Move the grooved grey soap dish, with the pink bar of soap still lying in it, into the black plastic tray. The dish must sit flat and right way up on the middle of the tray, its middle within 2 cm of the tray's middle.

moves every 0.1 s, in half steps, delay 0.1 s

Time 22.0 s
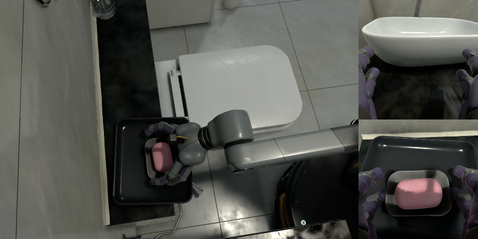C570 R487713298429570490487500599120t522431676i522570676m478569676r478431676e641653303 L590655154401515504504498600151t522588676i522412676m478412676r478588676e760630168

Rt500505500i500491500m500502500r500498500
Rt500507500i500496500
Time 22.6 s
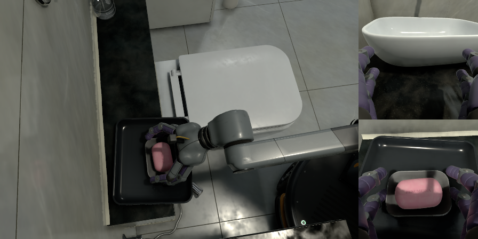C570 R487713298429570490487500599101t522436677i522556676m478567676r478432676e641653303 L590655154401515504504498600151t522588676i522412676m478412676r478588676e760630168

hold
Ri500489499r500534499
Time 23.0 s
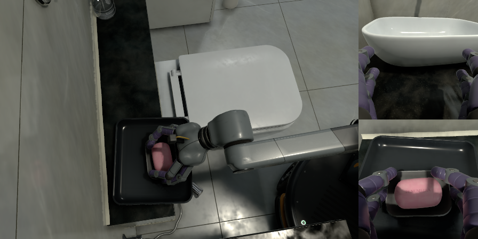C570 R487714298429570490487500599060t522453676i522532674m478567676r478433676e641653303 L590655154401515504504498600151t522588676i522412676m478412676r478588676e760630168

R498482502m500489500r500511500
R494482502m500487500r500513500
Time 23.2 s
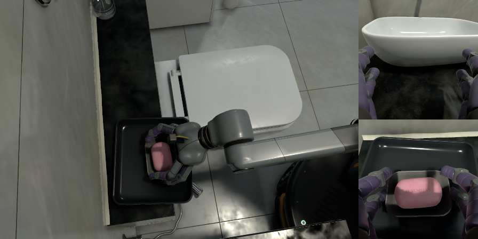C570 R487712298429570490487500599093t522442676i522554677m478567676r478432675e641653303 L590655154401515504504498600151t522588676i522412676m478412676r478588676e760630168

R486486501m500486500r500515500
R480492501m500484500r500516500
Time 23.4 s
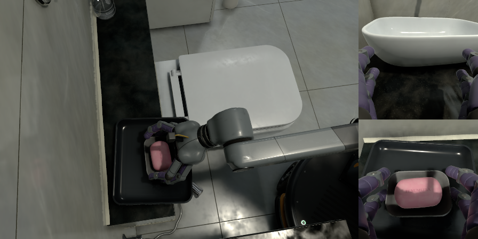C570 R486711298429570490487500599099t522441676i522559676m478567675r478432675e640653304 L590655154401515504504498600151t522588676i522412676m478412676r478588676e760630168

R478500501m500483500r500518500
R484510501m500481501r500519501
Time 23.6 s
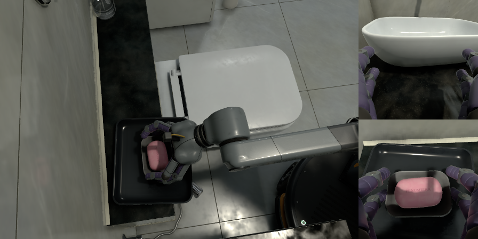C570 R484710299429570490487500599099t522441676i522559676m478567675r478433675e638653304 L590655154401515504504498600151t522588676i522412676m478412676r478588676e760630168

R492516502m500480500r500520501
R498516500m500478500r500522501
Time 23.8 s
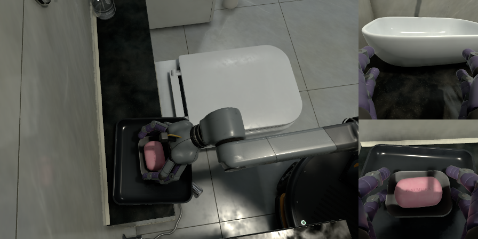C570 R482712299429570490487500599099t522441676i522559676m478567675r478433675e636654304 L590655154401515504504498600151t522588676i522412676m478412676r478588676e760630168

R500510500m500477500r500523501
Rm500476500r500524501
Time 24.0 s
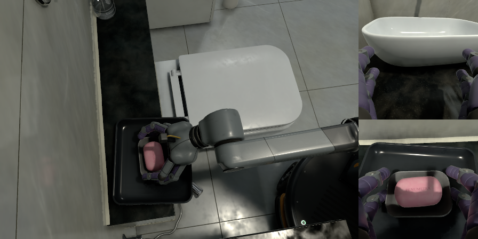C570 R482714299429570490487500599099t522441676i522559676m478567675r478433675e635654303 L590655154401515504504498600151t522588676i522412676m478412676r478588676e760630168

Rm500475500r500526500
Rm500473500r500527500
Rm500472500r500529500
Rt500489500i500512500m500482503r500518503
Rt500484500i500520499m500492505r500508505
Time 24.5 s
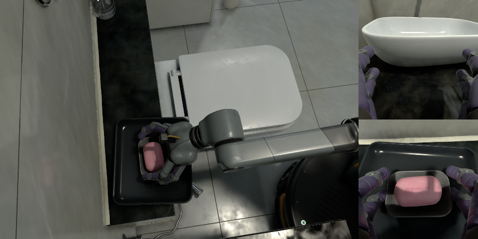C570 R482714299429570490487500599099t522441676i522559676m478567675r478433675e635654303 L590655154401515504504498600151t522588676i522412676m478412676r478588676e760630168

Rt500479501i500524500m500501507r500499507
Rm500504505r500496505
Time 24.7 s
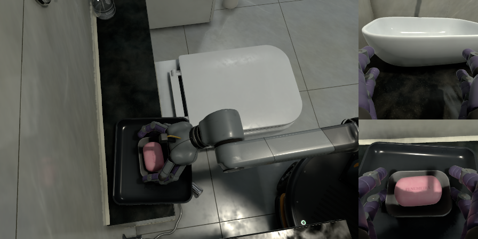C570 R482714299429570490487500599118t522432676i522569676m478567676r478433676e635654303 L590655154401515504504498600151t522588676i522412676m478412676r478588676e760630168

Rt500492501m500506503r500494503
Rt500496499i500501500m500511498r500490498
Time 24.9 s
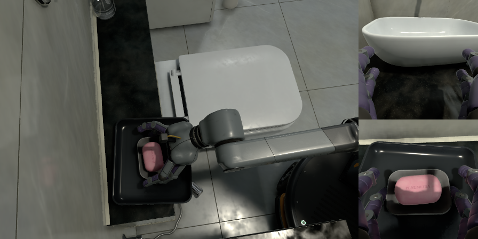C570 R482714299429570490487500599145t522419677i522583676m478570681r478430681e636654303 L590655154401515504504498600151t522588676i522412676m478412676r478588676e760630168

Rm500512496r500488496
Rm500510495r500490495
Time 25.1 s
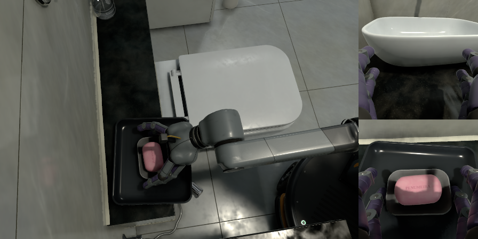C570 R482714299429570490487500599149t522417677i522585676m478575681r478426681e636654303 L590655154401515504504498600151t522588676i522412676m478412676r478588676e760630168

hold
hold
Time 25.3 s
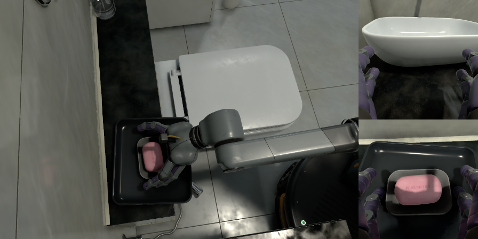C570 R482714299429570490487500599150t522416676i522584676m478582678r478419678e636654303 L590655154401515504504498600151t522588676i522412676m478412676r478588676e760630168

hold
hold
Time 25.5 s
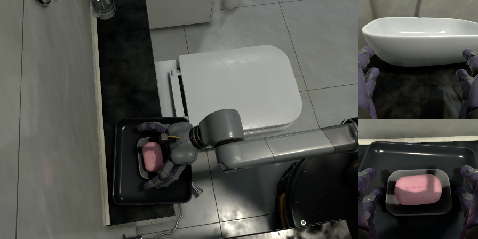C570 R482714299429570490487500599150t522415675i522584676m478584676r478416676e636654303 L590655154401515504504498600151t522588676i522412676m478412676r478588676e760630168

R502488500
R508474500
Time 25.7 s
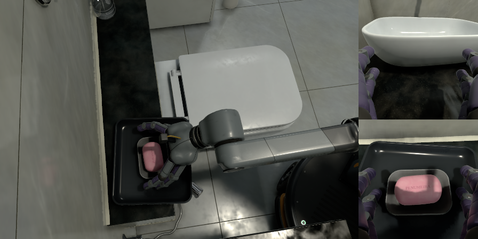C570 R482714299429570490487500599150t522415675i522584676m478584676r478416676e636654303 L590655154401515504504498600151t522588676i522412676m478412676r478588676e760630168

R516458503
R526446504e531496514
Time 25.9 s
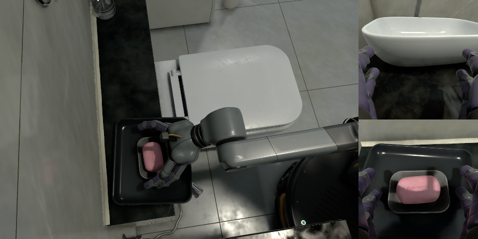C570 R483710299429570490487500599150t522415675i522584676m478584676r478416676e637654303 L590655154401515504504498600151t522588676i522412676m478412676r478588676e760630168

R540434506e543494517
R552430507e553490513
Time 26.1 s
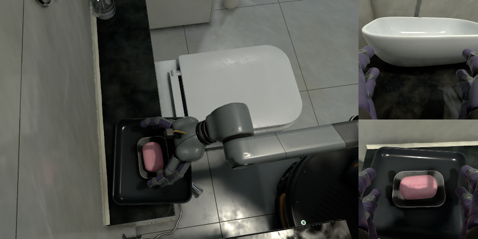C570 R486704299429570490487500599150t522415675i522584676m478585676r478416676e640653305 L590655154401515504504498600151t522588676i522412676m478412676r478588676e760630168

R560432508e559488512
R562436510e559486512
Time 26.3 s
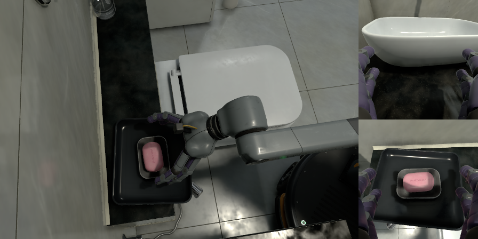C570 R492696300429570490487500599150t522415675i522584676m478585676r478416676e646652306 L590655154401515504504498600151t522588676i522412676m478412676r478588676e760630168

R552446509e549486511
R538460506e536488508
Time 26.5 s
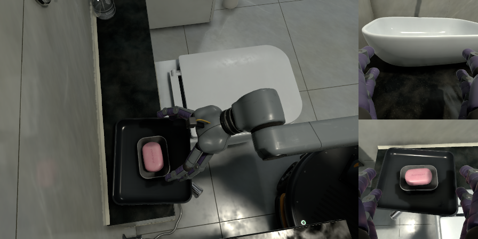C570 R499689301429569491487500599150t522415675i522584676m478585676r478416676e652651307 L590655154401515504504498600151t522588676i522412676m478412676r478588676e760630168

R520480503
hold
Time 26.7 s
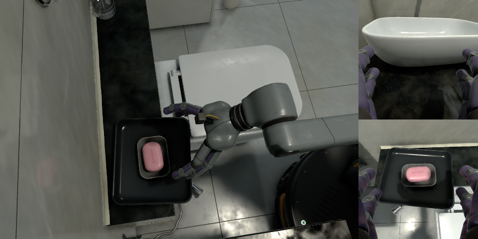C570 R503685301429569490487500599150t522415675i522584676m478585676r478416676e656649308 L590655154401515504504498600151t522588676i522412676m478412676r478588676e760630168

hold
hold
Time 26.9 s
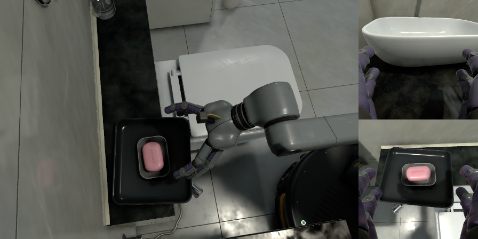C570 R503685302429570490487500599150t522415675i522584676m478585676r478416676e657649308 L590655154401515504504498600151t522588676i522412676m478412676r478588676e760630168

hold
hold
